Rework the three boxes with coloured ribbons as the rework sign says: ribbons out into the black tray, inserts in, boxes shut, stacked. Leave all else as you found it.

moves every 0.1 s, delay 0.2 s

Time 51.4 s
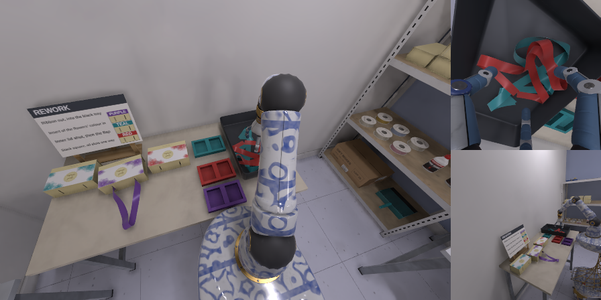C552 R545666396500600501405500470105t500439646i552530646m448530646e533556331

R500500500
hold
hold
R488500492500501500500
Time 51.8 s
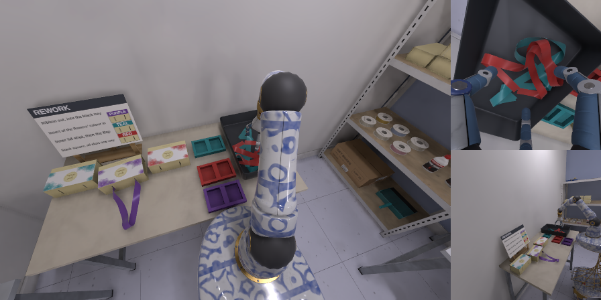C552 R545663396500600500405500470105t500439646i552530646m448530646e532555329

R474500483500502500500
R460499474500503500500
R452500469499504500500
R447500469499504500500
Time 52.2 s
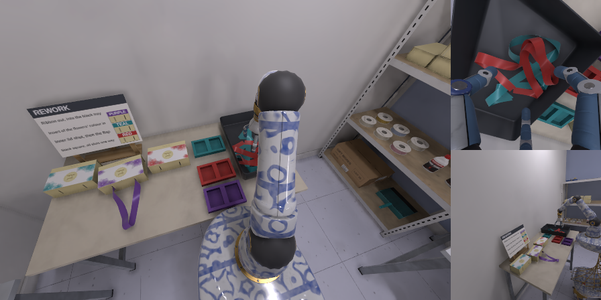C552 R540663392500600500404500471105t500439646i552530646m448530646e530553327

R444500471499504500500
R441500476499504500500
R440500480500504500500
R440500480500504500500
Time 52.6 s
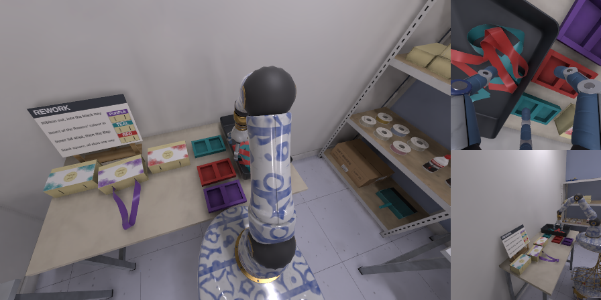C552 R517663380500600500403500477105t500439646i552530646m448530646e520547318

R441499479499504501500e474500488
R442500476499504501500
R443500473499504501500
R445500469500504500500
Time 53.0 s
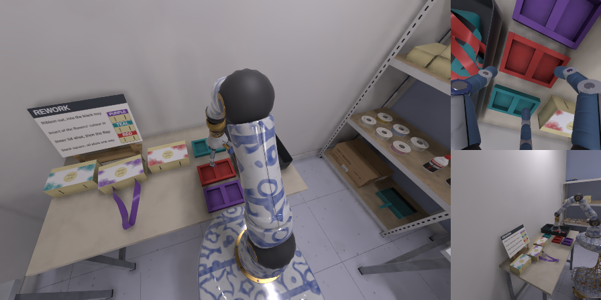C552 R492663371500600500401500483105t500439646i552530646m448530646e509546313

R447500466500504500500
R450500462500504501500
R453500459499504501500
R455500456499504500500
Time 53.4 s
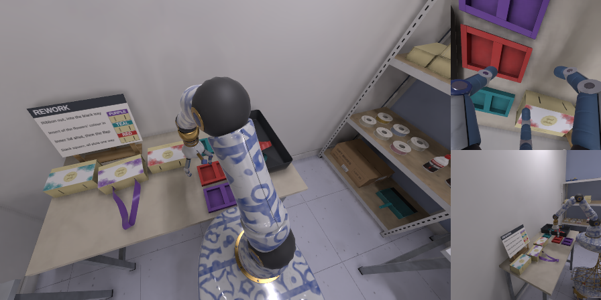C552 R467663358501600500401501489105t500439646i552530646m448530646e500546307

R457500454500504500500
R458500453500504501500
R458500453499504501500
R455500457499504500500
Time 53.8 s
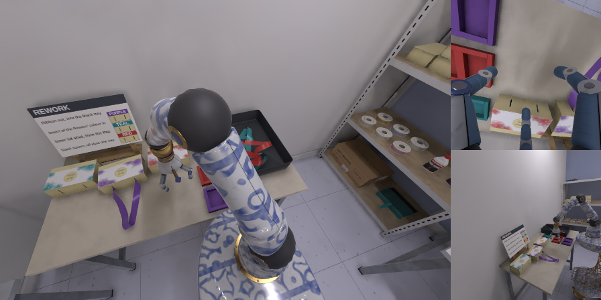C552 R448663340501600501400501495105t500439646i552530646m448530646e492546298

R452500461499504500500e474511482
R449500463499504500500
R448500465500504501500
R450501467500504501500
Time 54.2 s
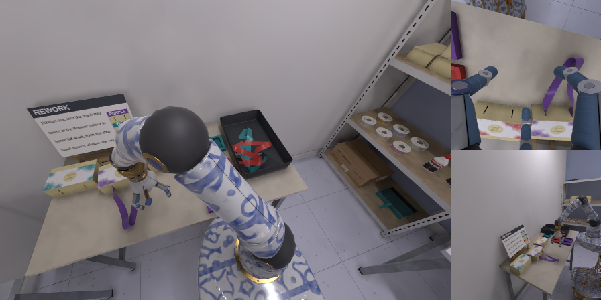C552 R428663321500600500400500502105t500439646i552530646m448530646e483549290

R453500470500504501500
R462500476500503501500
R474500483
R487500492499501501500
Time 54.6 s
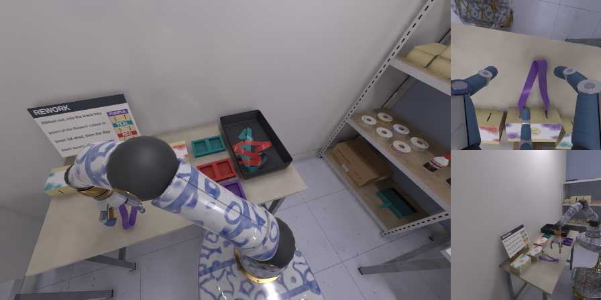C552 R406663307501600500400501508105t500439646i552530646m448530646e471558284

hold
hold
hold
hold
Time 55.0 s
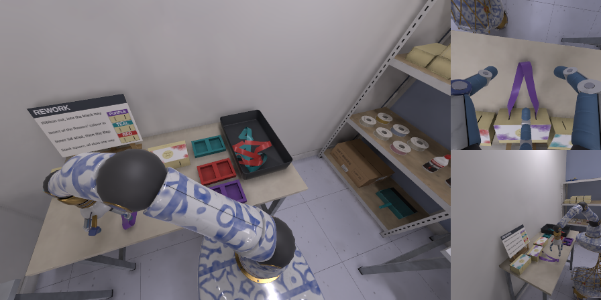C552 R399664302500600500401500510105t500439646i552530646m448530646e467561283

R500515501t500507500i495497500m505497500
R500531502t500513500i490495500m510494500
R500541503t500512500i489494500m511494500
R500543503i489494500m510494500
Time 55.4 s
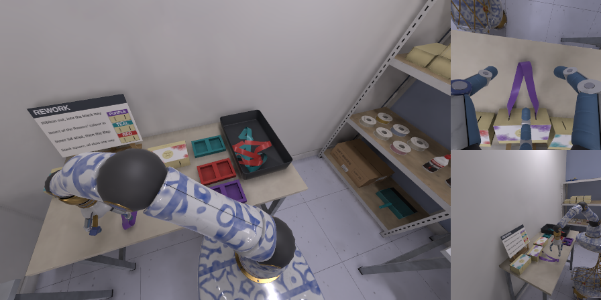C552 R399666303500600500400500510103t500440646i552529646m449530646e466562283

R500539503t500503500i489494500m510494500
R500534503t500503500i490494500m510494500
R500526502t500508500i490494500m510494500
R500519500t500512500i490494500m510494500
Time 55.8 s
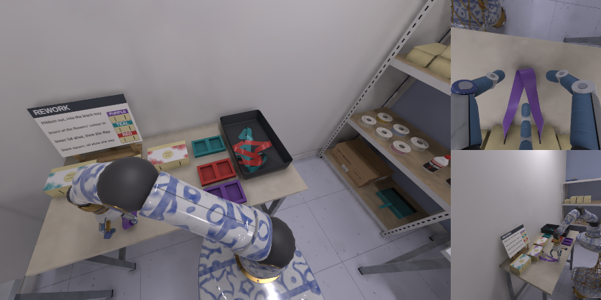C552 R399684304500600500400500510076t500452646i539522646m461523647e460571285

R501510500t500512500i490494500m510494500
Rt500512500i490494500m510494500
Rt500512500i490494500m510494500
Rt500512500i489494500m510494500
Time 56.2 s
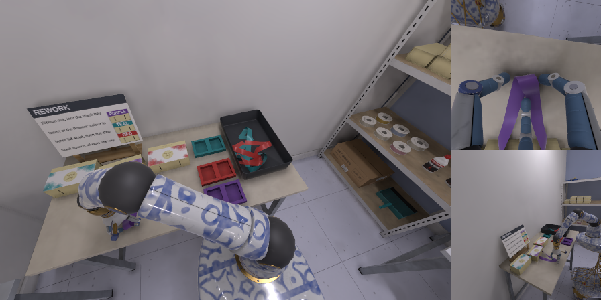C552 R399692304500600500400500510050t500463647i527516647m473516646e457576287

Rt500512500i495497500m508495500
Rt500511500i495497500m504498500
Rt500505500i497498500m503498500
Rt500501500
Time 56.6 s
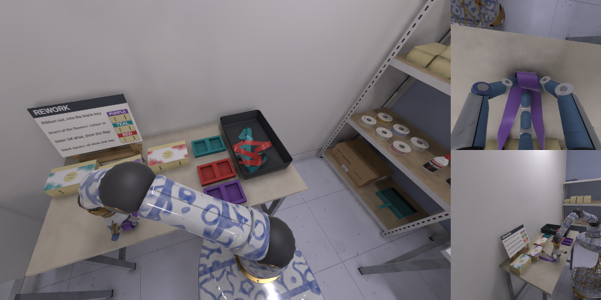C552 R399692304500600500400500510023t500478647i516509647m484509646e457576287

Rt500507496i489493494m511493495
Rt500514493i482489489m518489489
Ri484491490m516491491
Rt500505498i492497496m508496496
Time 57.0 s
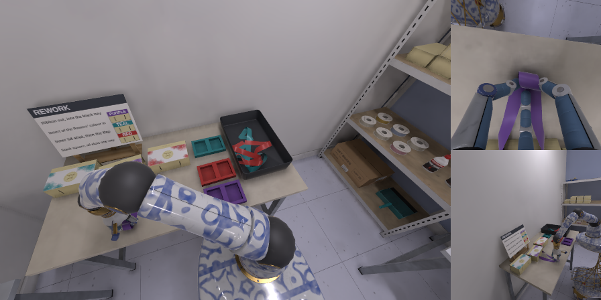C552 R399692304500600500400500510013t500484646i512507646m489506646e457576287

Rm507498497
Rt500509496i485494491m515494491
Rt500513493i479490485m521491485
Rt500514492m521490484
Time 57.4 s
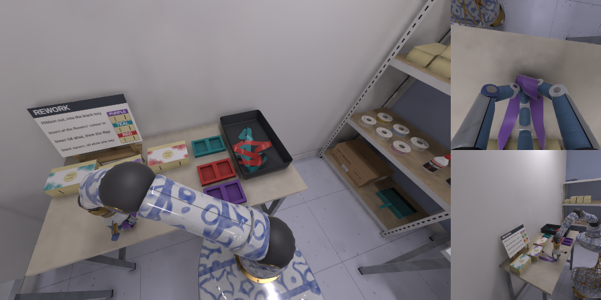C552 R399692304500600500400500510000t500492643i507502643m493501643e457576287

Ri479490485m522490484
hold
hold
hold
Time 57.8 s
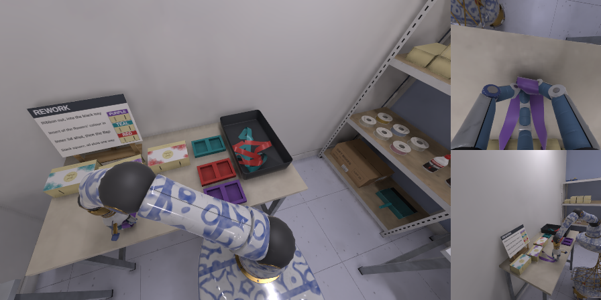C552 R399692304500600500400500510000t500493643i506501643m494501643e457576287

Rt500514491
hold
R500491500
R500476500
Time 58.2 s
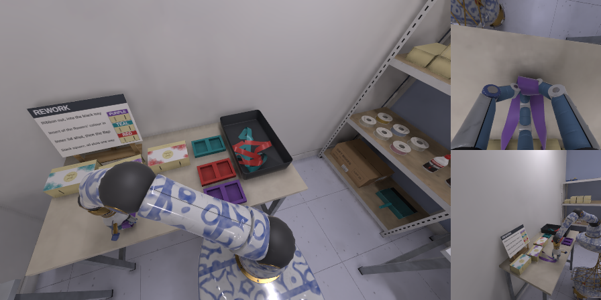C552 R399692304500600500400500510000t500493643i507501643m494501643e458576287

R500459500i478491484
R500446500500499500500e517473491
R500438500501496500500e520471491
R500435499501491500500e522472495
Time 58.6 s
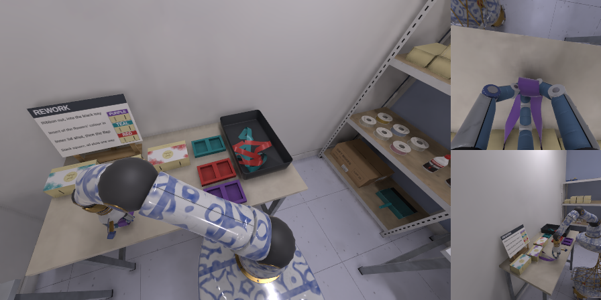C552 R399683304499600500400499510000t500493643i507501643m495502643e461570286

R500434500501486501500e523474498
R500435500501482501500e522478498
R500435500501480501500
R500435500501478501500
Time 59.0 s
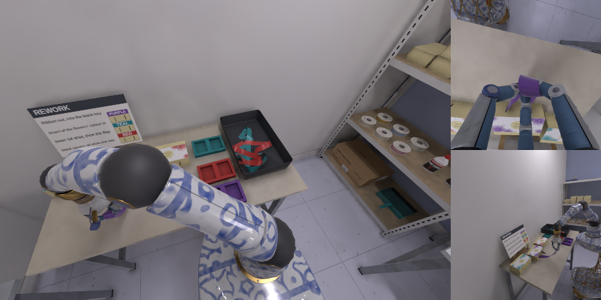C552 R399655304498600501400498498000t500493643i507501643m495502643e471558283

R500435501502478502500
R500435500502479503500
R500435500503480504500
R500435500503482506500
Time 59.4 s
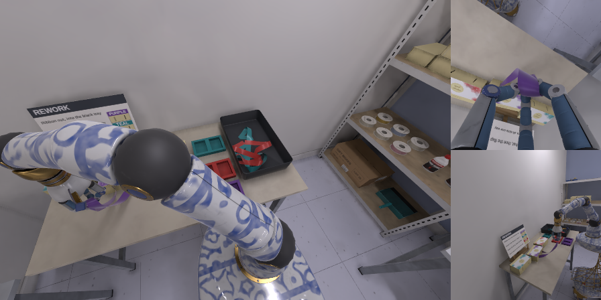C552 R399627304495600502406496467000t500493643i507501643m495503643e479550283

R501435500504485508500
R501435500505488511500
R501435500505490514500
R502435500505493516500
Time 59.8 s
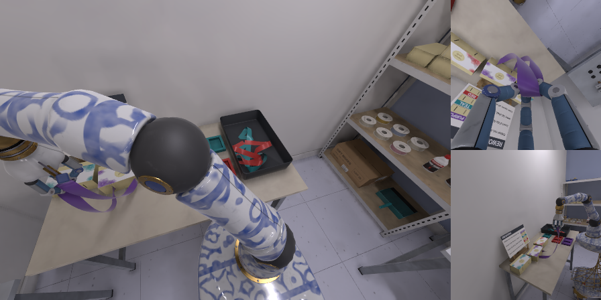C552 R399599304485599505418491443000t500493643i507501643m496503643e487545283

R502436500506495518500
R502436499507497520500
R501437499506498521500
R502439499506499521500
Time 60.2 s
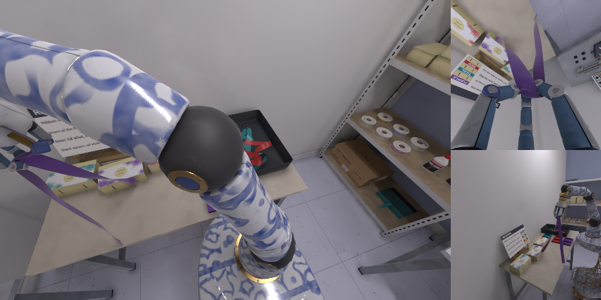C552 R399571304463592510429478433000t500493643i506501643m496503643e497539280

R501448500505499518500
R501461500504499514500
R500477500502499509500
R500490500
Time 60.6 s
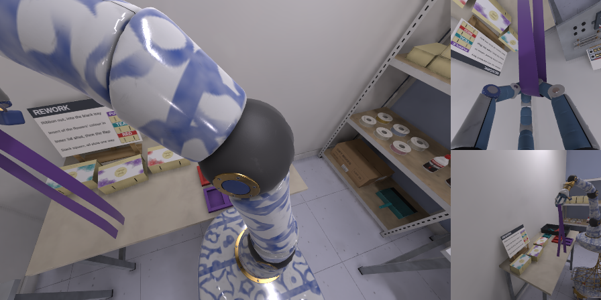C552 R399545304437576516439465429000t500493643i507501643m496503643e508536278

hold
hold
hold
hold
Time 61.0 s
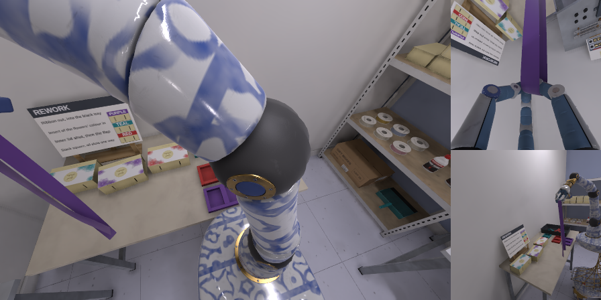C552 R399539304431571517443462428000t500493643i507501643m496503643e510535277

hold
R501500502500501500500
R502499511500503501500
R503499526501505501500
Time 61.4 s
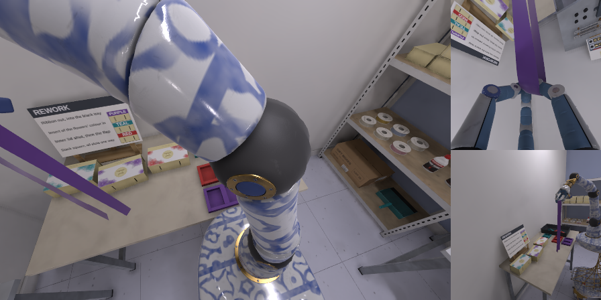C552 R399539304431571517443462428000t500493643i507501643m496503643e510535277

R506500545501509502500
R512500563501514503500
R520499579501517503500
R531499593501520503500
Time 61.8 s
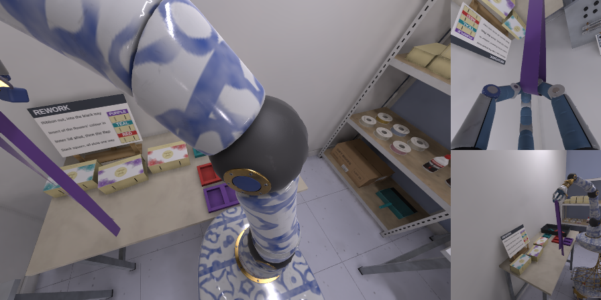C552 R400539315432570523438461432000t500493643i507501643m496503643e510535279

R543499603502523504500
R559499609504526504500t500498504i500503504m498501504e508502521
R575498611504528504500e512502523
R590498608505528504500t500499503i499502503m499500503e514502522
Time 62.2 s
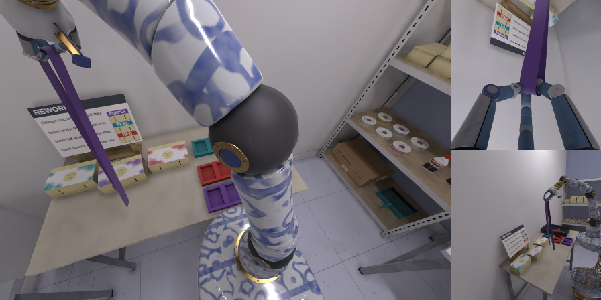C552 R413538354438566542423459452000t500493643i507501643m496503643e510536285

R603498600505528503500t500504500i495499500m503497500e516502520
R613498588505529502500t500505500i494498500m505497500e519503519
R618498574505528502500t500506500i493497499m506497499e521502516
R618499559506526501500t500507499i493497498m506496498e521503513
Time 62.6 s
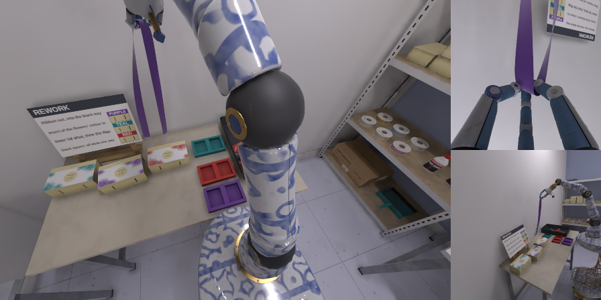C552 R451538400457560567412456482001t500491647i508503648m493504647e515537295

R613498544506524501500t500507498e521502510
R602498531505521500500t500513492i482490488m517490489
R587499520503517500500t500521487i472484479m527484480
R569499511503514500500t500526482i467481471m532481472
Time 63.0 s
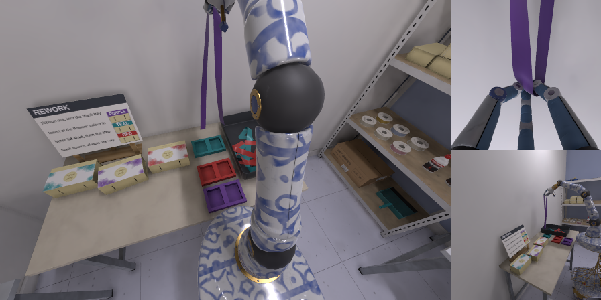C552 R501537426484554583412454513000t500493649i507504649m494504649e524538302

R547499506502510499500t500525483i467481472
R525499502501505499500m531481473
R508500501
hold
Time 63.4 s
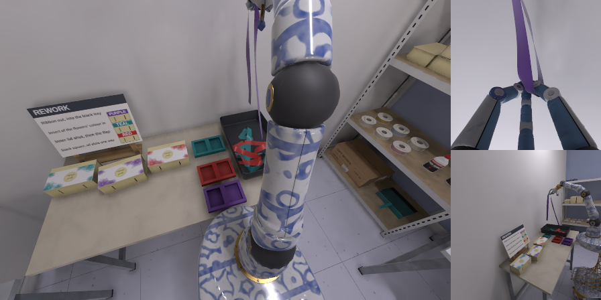C552 R532537432501550586416453528000t500495647i506503649m496504648e530539304

R500499500500501500500
R500500500
hold
hold
